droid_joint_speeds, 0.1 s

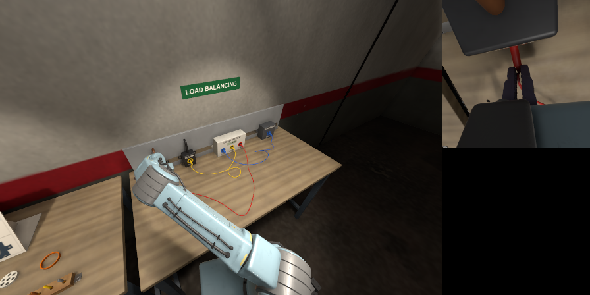R joints -52 66 -34 70 33 36 -16, 661 389 59, 40 11 -91, 27 -96 0, 7. Torso joints 547. Base. Camera 20 165 745, 75 -17 -63, -22 -98 0

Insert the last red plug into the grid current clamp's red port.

[-0.08, -0.14, 0.05, 0.35, 0.21, -0.30, -0.07, 0.70, 0.003, 0.000, 0.000, 0.00]
